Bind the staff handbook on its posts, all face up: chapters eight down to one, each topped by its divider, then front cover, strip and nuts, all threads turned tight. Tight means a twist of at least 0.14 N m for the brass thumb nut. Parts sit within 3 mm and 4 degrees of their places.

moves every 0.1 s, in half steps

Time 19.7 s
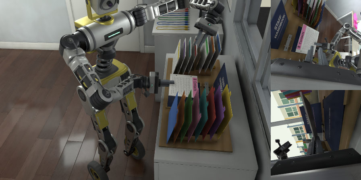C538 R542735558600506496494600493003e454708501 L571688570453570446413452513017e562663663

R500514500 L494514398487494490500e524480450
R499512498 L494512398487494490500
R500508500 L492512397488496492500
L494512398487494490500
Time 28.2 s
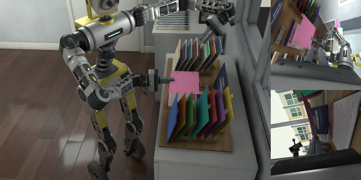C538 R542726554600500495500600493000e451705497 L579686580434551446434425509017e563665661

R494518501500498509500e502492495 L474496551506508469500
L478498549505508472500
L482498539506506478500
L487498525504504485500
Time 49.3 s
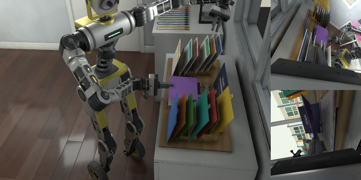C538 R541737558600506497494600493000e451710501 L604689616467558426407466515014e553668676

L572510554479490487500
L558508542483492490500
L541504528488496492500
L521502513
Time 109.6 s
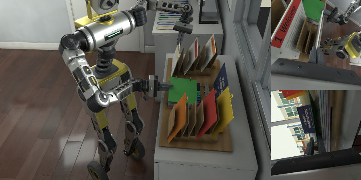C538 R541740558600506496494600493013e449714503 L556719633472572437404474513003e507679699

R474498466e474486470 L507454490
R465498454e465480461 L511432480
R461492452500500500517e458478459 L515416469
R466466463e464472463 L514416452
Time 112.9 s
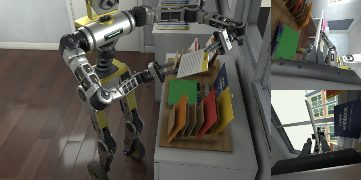C538 R545703553591460488539591490030e454710503 L579689559418530452460409510003e572671634

R543480494
R533486494
R517492499
hold
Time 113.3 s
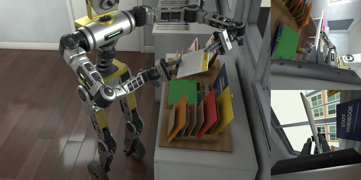C538 R553700552591460489539591491030e458708504 L579689559418530452460409510003e572671634

hold
R499500498500500500470
hold
hold
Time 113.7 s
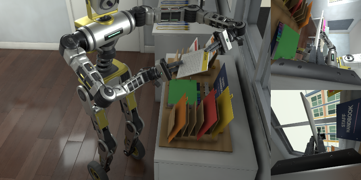C538 R553700552591460489539592491003e458708504 L579689559418530452460409510003e572671634

hold
L500500500500500500514
hold
hold
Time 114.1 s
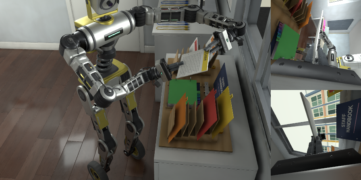C538 R553700552591460488539592491003e458708504 L579689559418530452461409510017e571671634

hold
R496502502 L503498501
R486512504499500503500e497502497 L518492512
R476526506501500506500e488504492 L531486526501500497500e500486491
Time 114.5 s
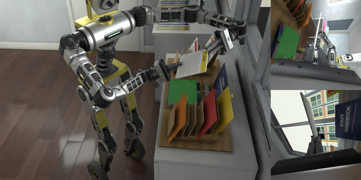C538 R551702553592461488538592490003e457708504 L582688560418531452460409510017e572671633

R474546505501496517500e480506489 L527486541500500489500e499480513
R476564504500494529500e474506485 L513488553500502480500
R477568503499494533500e475504483 L491494563500502471500
R479568503501494532500e480500485 L473496567500502465500
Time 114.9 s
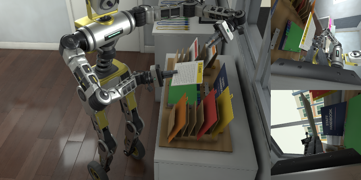C538 R545716554598482492517598492003e452709500 L583686573424544452445417510017e570667642

R478566505501494532500 L466498567501502462500
R479564503501494532500 L467498565501502462500
R484552503501496526500 L467498565500502465500
R487536501499498518500 L468496562501502467500
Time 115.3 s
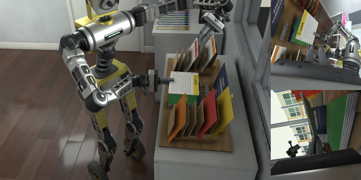C538 R541728554600504496496600493003e448709498 L575685587439564453424436511017e562666663

R495518502500498509500 L476498550501502473500
L484498533500502480500
R501500497 L492500517
hold
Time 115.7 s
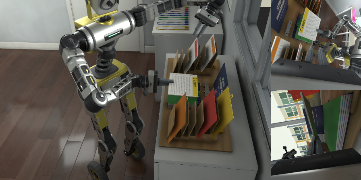C538 R541730554600506496493600493003e448709498 L572685594447571454417446511017e557666672

hold
hold
R502510514 L507502475497500497497
R506520528e517514523 L514504448491498495500
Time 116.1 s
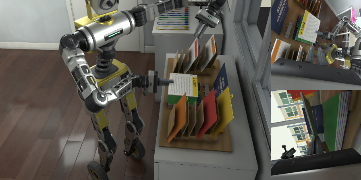C538 R541730556600506496493600493003e448710499 L573685591448571453417446512014e557666670

R504524520e513512519 L522506420489496494500
R501522506 L527508403486494493500
R499520503 L529508393486492493500
R500516500 L528506391483492492500
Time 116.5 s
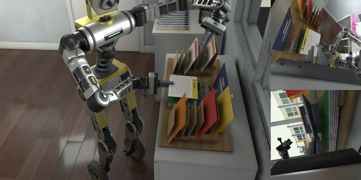C538 R541736558600506496494600493003e450712502 L579687568454568443413452514014e564665659

R500510500 L529506393483492492500e525494439
L531508392483492492500
L531506392483492490500
L529508393483492490500
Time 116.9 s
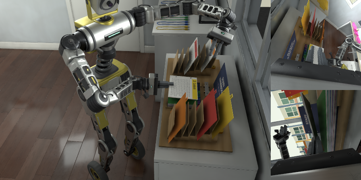C538 R541737558600506496493600493003e449713502 L586688544461563433410460515014e570665644

L529506393483492492500
L531506392483492492500
L531506392483492492500
L529506393483492492500
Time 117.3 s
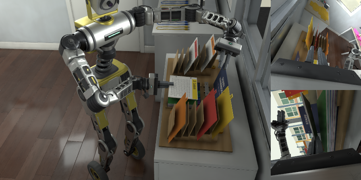C538 R541737558600506496493600493003e449713502 L591689524467557425407466515014e572667626

L529506393485492491500
L529506398485494491500
L523506418486494493500
L519504444491494495500
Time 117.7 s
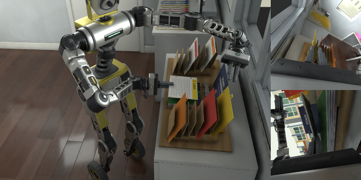C538 R541737558600506496493600493003e449713502 L597691501474549417405473514014e569670606

L511500471494496496500
hold
L501500502500500500500
hold
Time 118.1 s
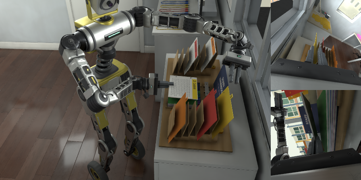C538 R541737558600506496493600493003e449713502 L598691499475548416404474513014e568670602

hold
R500512500 L497512499501500508500
R500522500 L496524500503500516500
R500518500 L491536500502500525500
